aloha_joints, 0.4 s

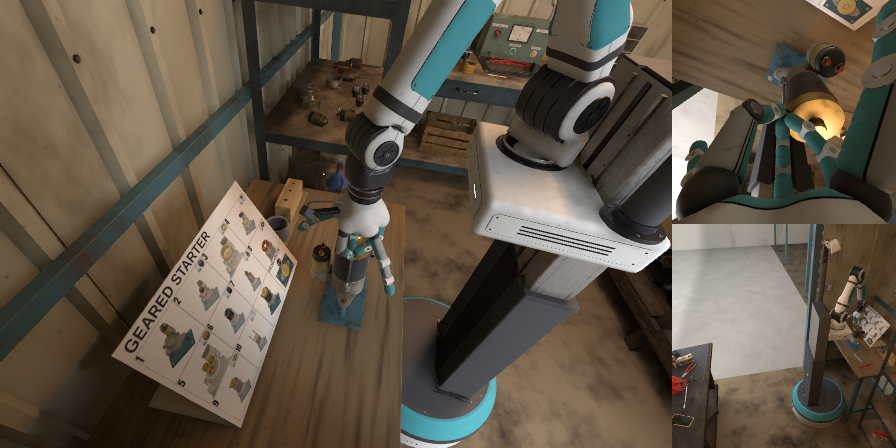R joints -39 22 130 0 28 154, 364 245 1021, 0 0 -100, -42 -91 1, 3, tips 0 -11 146, 112 -36 129, 6 6 142, -6 6 142, -110 -36 130. Torso joints 832. Camera 325 665 1498, 14 -70 -70, -96 -27 8
[-0.677, 0.380, 2.274, -0.004, 0.491, 2.687, 0.02, 0.000, -0.011, 0.146, 0.112, -0.036, 0.129, 0.006, 0.006, 0.142, -0.006, 0.006, 0.142, -0.110, -0.036, 0.130, 0.832]

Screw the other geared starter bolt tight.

[-0.676, 0.388, 2.272, -0.002, 0.487, 2.876, 0.00, 0.000, -0.006, 0.144, 0.112, -0.036, 0.129, 0.001, 0.003, 0.139, -0.002, 0.003, 0.140, -0.112, -0.036, 0.130, 0.832]
